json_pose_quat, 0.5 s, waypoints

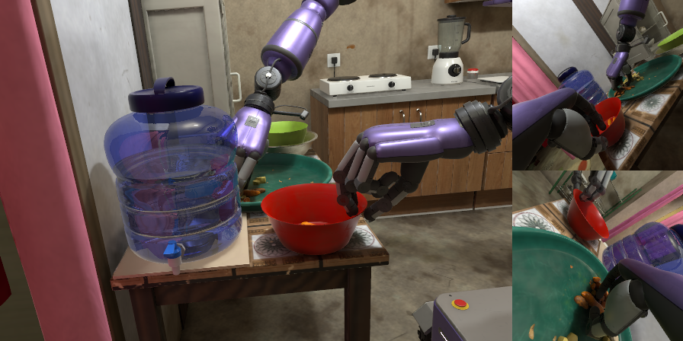R 918 -201 16, 34 -5 -94, 24 97 4, 10, tips 30 56 196, 30 109 198, 11 76 130, -17 71 116, -37 69 104. L 659 125 88, 38 -16 -91, -85 34 -41, 13, tips 26 -61 218, 42 -103 219, 11 -99 219, -17 -70 116, -37 -69 104. Camera 891 860 427, -2 -95 -31, -100 5 -8
{"right": {"position": [0.918, -0.201, 0.016], "rotation": [0.172, 0.124, 0.977, -0.002], "gripper": 0.010, "thumb": [0.030, 0.056, 0.196], "index": [0.030, 0.109, 0.198], "middle": [0.011, 0.076, 0.130], "ring": [-0.017, 0.071, 0.116], "little": [-0.037, 0.069, 0.104]}, "left": {"position": [0.659, 0.125, 0.088], "rotation": [0.114, -0.548, 0.810, -0.176], "gripper": 0.013, "thumb": [0.026, -0.061, 0.218], "index": [0.042, -0.103, 0.219], "middle": [0.011, -0.099, 0.219], "ring": [-0.017, -0.070, 0.116], "little": [-0.037, -0.069, 0.104]}}

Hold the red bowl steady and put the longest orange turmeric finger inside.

{"right": {"position": [0.919, -0.202, 0.008], "rotation": [0.174, 0.124, 0.977, -0.001], "thumb": [0.030, 0.055, 0.196], "little": [-0.036, 0.069, 0.105]}, "left": {"position": [0.660, 0.125, 0.088], "gripper": 0.001, "thumb": [0.027, -0.066, 0.218], "index": [0.042, -0.093, 0.219], "middle": [0.011, -0.096, 0.219]}}
